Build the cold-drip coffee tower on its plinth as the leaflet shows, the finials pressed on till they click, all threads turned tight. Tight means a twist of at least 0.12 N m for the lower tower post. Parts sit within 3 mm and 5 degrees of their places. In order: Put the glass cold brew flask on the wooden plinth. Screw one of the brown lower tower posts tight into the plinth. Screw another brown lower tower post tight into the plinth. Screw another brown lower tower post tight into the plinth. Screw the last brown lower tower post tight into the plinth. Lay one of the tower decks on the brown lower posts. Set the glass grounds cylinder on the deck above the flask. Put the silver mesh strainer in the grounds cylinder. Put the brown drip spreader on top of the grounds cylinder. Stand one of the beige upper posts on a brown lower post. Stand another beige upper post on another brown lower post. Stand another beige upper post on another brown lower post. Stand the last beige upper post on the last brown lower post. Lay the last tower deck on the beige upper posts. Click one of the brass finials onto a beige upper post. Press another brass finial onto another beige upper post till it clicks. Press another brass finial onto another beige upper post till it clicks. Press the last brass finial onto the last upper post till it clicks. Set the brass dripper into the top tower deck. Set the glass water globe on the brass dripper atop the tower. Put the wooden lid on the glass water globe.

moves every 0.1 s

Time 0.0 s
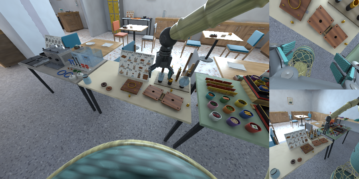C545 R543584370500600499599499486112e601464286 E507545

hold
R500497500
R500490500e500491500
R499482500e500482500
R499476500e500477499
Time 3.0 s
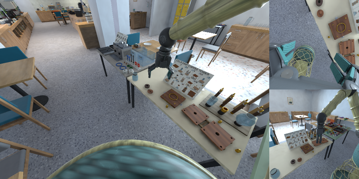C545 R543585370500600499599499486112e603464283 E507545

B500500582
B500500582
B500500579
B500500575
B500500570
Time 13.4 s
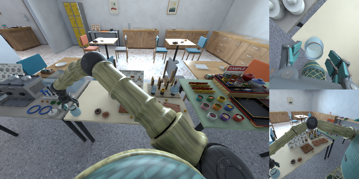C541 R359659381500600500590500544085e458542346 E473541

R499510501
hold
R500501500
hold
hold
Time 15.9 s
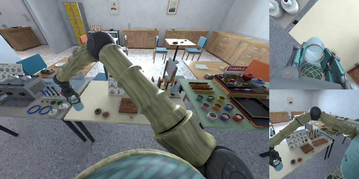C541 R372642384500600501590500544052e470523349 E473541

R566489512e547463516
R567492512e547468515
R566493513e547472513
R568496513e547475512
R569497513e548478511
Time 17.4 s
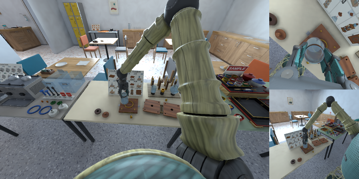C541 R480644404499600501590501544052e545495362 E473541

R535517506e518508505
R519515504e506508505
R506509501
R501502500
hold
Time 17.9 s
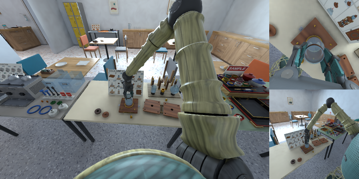C541 R488649405500600500590500544052e550497364 E473541

hold
hold
R498499500
R497499499
R497499498
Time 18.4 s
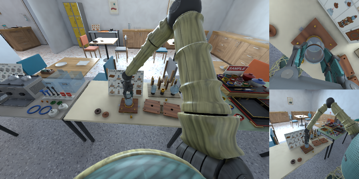C541 R487649405500600500590500544052e550497364 E473541

hold
hold
R500498500
hold
R500500500
R501502500
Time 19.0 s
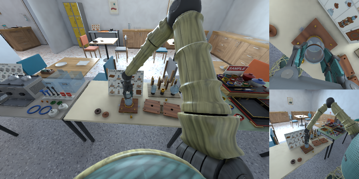C541 R487649405500600500590500544052e549497364 E473541

R502503500
R501504500
R501504499
R501504499
R501504499
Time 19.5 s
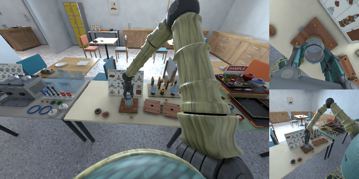C541 R488651405500600500590500544052e549498365 E473541

R501505500
R500505500
R499504500
R499504499
R499504499
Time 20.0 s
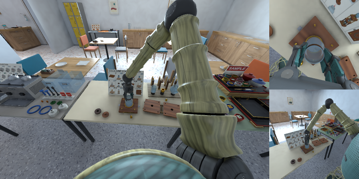C541 R488654405500600500590500544052e547500366 E473541

R499504499
R500504500
R500504500
R500504500
R500499500
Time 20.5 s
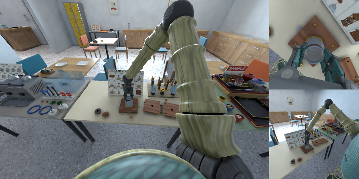C541 R488656405500600501590500544052e546501367 E473541

R500499499
hold
hold
hold
hold
R500499500500500500520
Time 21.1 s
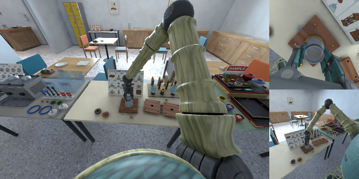C541 R488656405500600500590500544052e546501366 E473541

hold
hold
hold
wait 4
R501500499
hold
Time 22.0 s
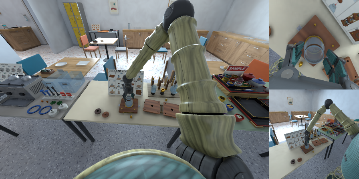C541 R488656405500600500590500544072e546501366 E473541

hold
R500490500
R501479501
R505472505
R512470511500498500500
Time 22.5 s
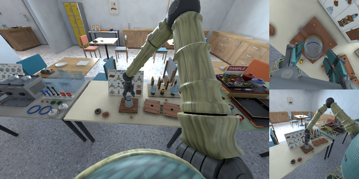C541 R489649406500600501590500544072e550497364 E473541

R524471524500488499500e545499497
R535473535500477499478e559510501
R543478541500471500500
R546482543500469500500
R545483544500469499500
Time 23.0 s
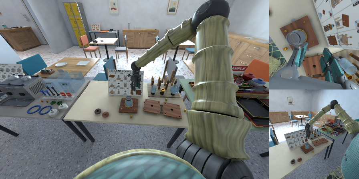C541 R508636423499600500565500576050e578502363 E473541

R545485545500469499500e546526501
R547488545500469499500e542529502
R547490545501469499500e535528502
R547491545501469499500
R546492545501469499500
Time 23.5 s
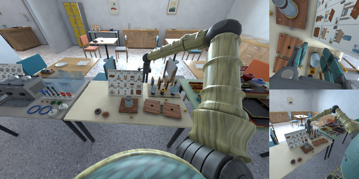C541 R531629445500600500518500598050e599516363 E473541

R545494545501469499500
R546498545501470499500e512528507
R542504541501472499500
R536509535501476500500
R523512523501485500500
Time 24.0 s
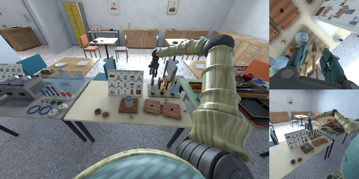C541 R557629469499600499461500592050e604530367 E473541

R512513512501494499500
R502508504
hold
hold
hold
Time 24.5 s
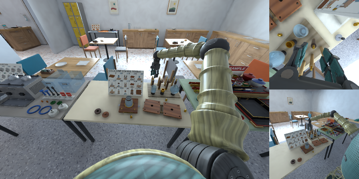C541 R560633473500600500456500590050e604533369 E473541

R499508498
R498516496500499500500
R497523495
R497527496e501514504
R499529498e500516505
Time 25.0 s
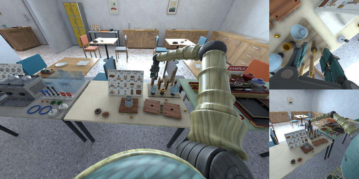C541 R559642471500600500455500589050e603537370 E473541

R500530499e498513504
R499525499
R499519499
R499513499
R500510499
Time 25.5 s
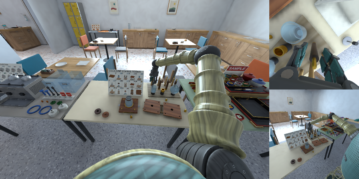C541 R559655471500600500455500589050e601543373 E473541

R500505499
hold
hold
hold
R499499500500500500460
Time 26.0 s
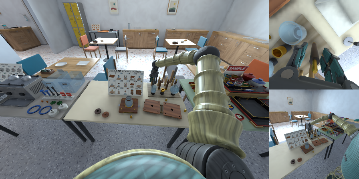C541 R559656471500600500455500589050e601543373 E473541

R499499500500500500460
R500499499500500500460
R500499499500500500478
R500498500
R499493500
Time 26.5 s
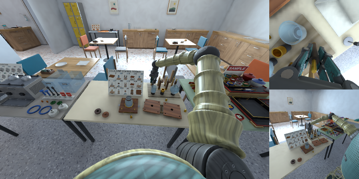C541 R559656471500600500455500589021e601543373 E473541

R499486499
R499477499
R499472499
R499476499
R500483500
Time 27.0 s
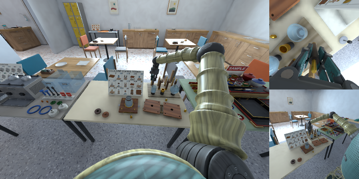C541 R559646471500600500455500589021e603538371 E473541

R500491500
hold
hold
hold
R498490498
R495478496501499500500e507492494
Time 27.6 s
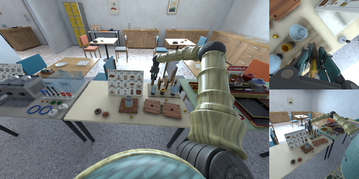C541 R559643471500600500455500589021e603536370 E473541

R487465488501492500500
R479458478500485500500
R470458470499479500500
R463461465499475500500e508480487
R459467461499473500500e507483489
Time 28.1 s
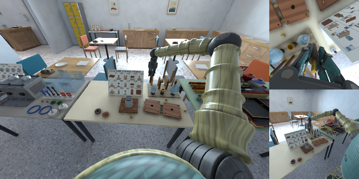C541 R547623459500600501431499572021e609526363 E473541

R458472459499473500500e504485491
R457476458499473500500e501486493
R455478456499473500500e498487494
R455481455499473500500e496488496
R455484455499473500500e493489498
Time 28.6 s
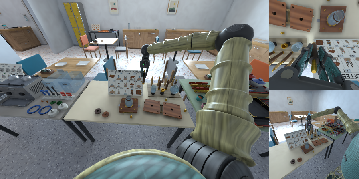C541 R524610437500600501405500531021e609518359 E473541

R454488455499473500500e489489501
R453492455499473500500e486490502
R452496454499473500500e483491504
R453500453499473501500e481493506
R454506454499473501500e478495508
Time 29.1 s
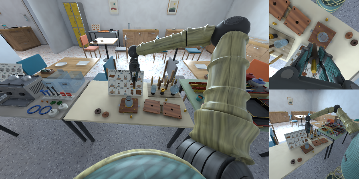C541 R502606416500600501401500487021e601512360 E473541

R455514455499473500500e474498511
R458525459499473500500e470504515
R462534463499473501500e470509517
R469545468499473501500e471514518
R477553475500473501500e472521519
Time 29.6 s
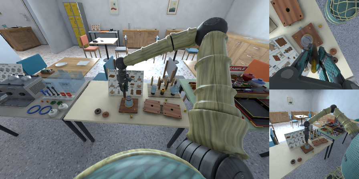C541 R479621394501600500423500437021e585515368 E473541

R485553484500476501500e478525518
R491549490500480501500e483524516
R496537495500487501500e489518511
R498525497e493513507
R499512499500498500500
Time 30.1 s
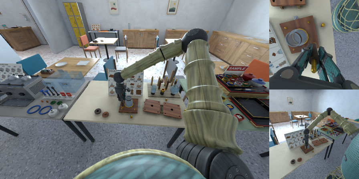C541 R474643389500600500444500417021e577525375 E473541

hold
R500500499500500500500
R500500499
hold
R498501501
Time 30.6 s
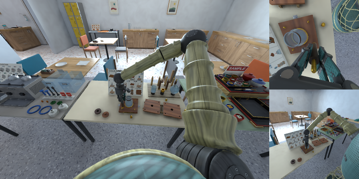C541 R474645389500600500445500417021e576525376 E473541

R497502501
R496503501
R496503501
R496503501
R496503501
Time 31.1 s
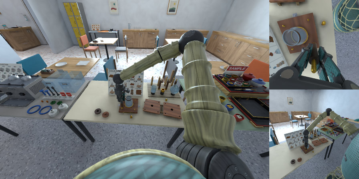C541 R472646390500600500445500417021e574526377 E473541

R496503501
R497504501
R498504500
R498505500
R499505500
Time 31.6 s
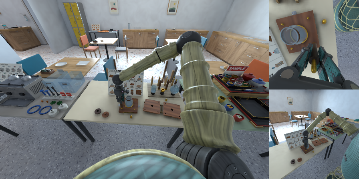C541 R471649390500600500445500417021e572527377 E473541

R499505500
R500505499
R500505499
R500504499
R500504500
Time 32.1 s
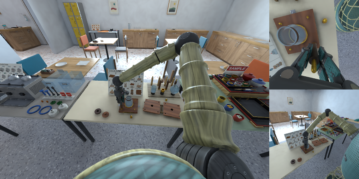C541 R471651390500600500445500417021e571528378 E473541

R500505500
R500505500
R500499500
hold
hold
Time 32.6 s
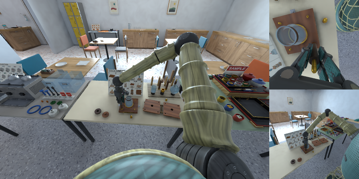C541 R471652390500600500445500417021e570528378 E473541

hold
hold
hold
R501499499500513500500
R501499499500527500500
R500500499499540500500e474467490
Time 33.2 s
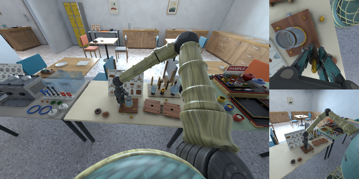C541 R471652390500600500435500424021e569527378 E473541

R501499500499549499500e462455485
R501499500500553499500
R501499500500554499500
R502499500500555499500e477478490
R502499500500556499500
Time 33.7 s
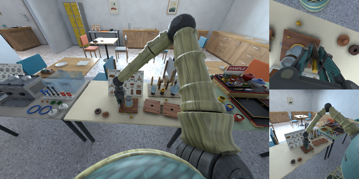C541 R470652390499600500401499516021e554510372 E473541

R502499500500556498500
R502499500499557498500e470479487
R502499500499556498500
R502499500500557499500
R502499500500557498500e464480482
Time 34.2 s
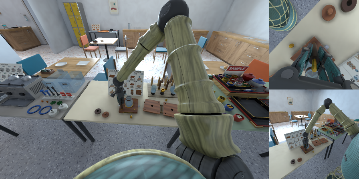C541 R470653390498600499464500593021e539499365 E473541

R502499501500556498500
R503499501500556498500
R503499501500557499500
R503499501500557498500
R503499501500556498500
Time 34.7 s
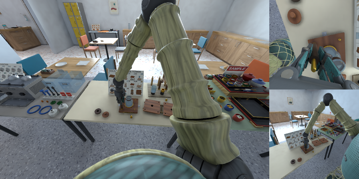C541 R471653390499600499563501578021e521491356 E473541

R503499502500556498500
R503499502500556498500e465493480
R503498502500557498500
R504498502501557498500
R504498502501556498500
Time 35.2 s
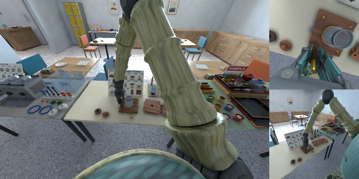C541 R470653390499600499599501485021e504488346 E473541

R504498502501556498500e468499481
R504498503501548498500e476500485
R504498503501536498513e481500488
R504498503501512499500e490500493
R503499502501486499500e502499501
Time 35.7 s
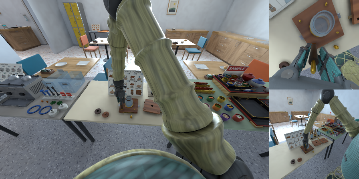C541 R471653390499600499564500423029e495488341 E473541

R500501499500464499500
R499500499500451499500
R499500499500445499500
R499500499500444500500
R499500499500444500500
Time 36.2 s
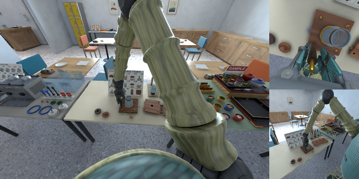C541 R471653390500600500600500501034e506489348 E473541

R500500499500444500500
R500500499500445500500e536507520
R499500499500444500500
R500500500500444500500
R500500500500445500500
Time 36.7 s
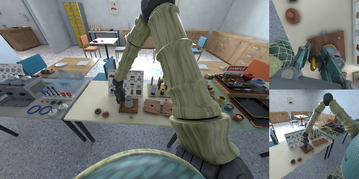C541 R471653390500600500549500587034e524493357 E473541

R499500499500444500500
R499500499500444500500
R500500499500445500500
R500500499500445500500e537522518
R500500499500444500500
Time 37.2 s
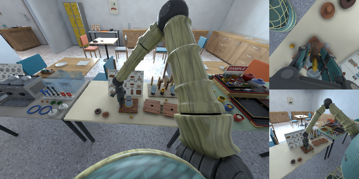C541 R471653390501600500459500591034e543502367 E473541

R500501500500444501500
R499500500500444501500
R499500499500444500500
R500500499500445500500e523521510
R500500499500446500500
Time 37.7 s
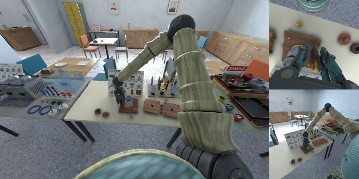C541 R471653390500600500400500500034e557513373 E473541

R500500500500446501500e519519508
R499500499500447501500
R499500499500453500500e514517506
R500500499500462500466
R500500500500483500500
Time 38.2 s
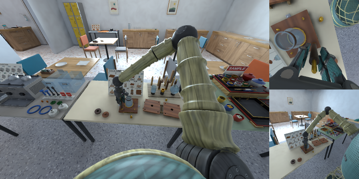C541 R471652390500600499437500422034e565521376 E473541

R500500500500510500500
R500500500500532500500
R500500500500546500500e489486495
R500500501500552499500
R501500501500554499500e483483493
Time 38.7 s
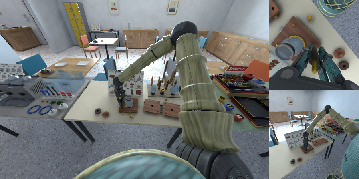C541 R471653390499600499405499468022e560516375 E473541

R501500501500554499500
R501500501500556499500e479480491
R502499501500558499500
R502499501500557498500e472478488
R502499501500557498500
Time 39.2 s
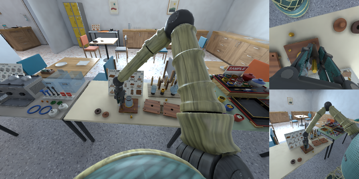C541 R470653390498600499417499556022e550507370 E473541

R503499501500557498500
R503499501500557498500e466478483
R503499501500557498500
R503499501500558498500
R504499501500558498500
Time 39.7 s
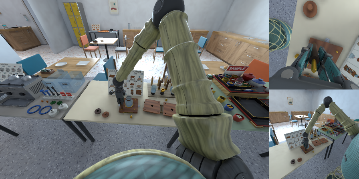C541 R470653390499600500517500598021e532496362 E473541

R503499501500557499500
R503499501500557499500e466487481
R503498501500557499500
R503498502500557498500
R503498502500557498500
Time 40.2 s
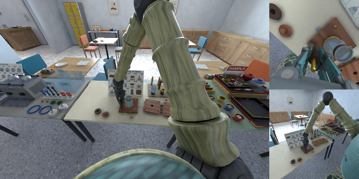C541 R470653390499600499594501535021e514490352 E473541

R503498502500557498500
R504498502501557499500
R504498502501558498500e467496479
R504498502501553498500e469498481
R504498503501543498500
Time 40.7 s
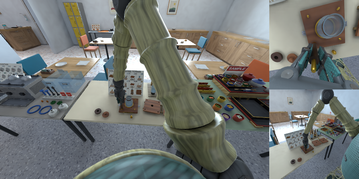C541 R470653390499600499579500438021e499488344 E473541

R504498503501529498500
R504498503501514498500
hold
R504498503501501499500
hold
hold
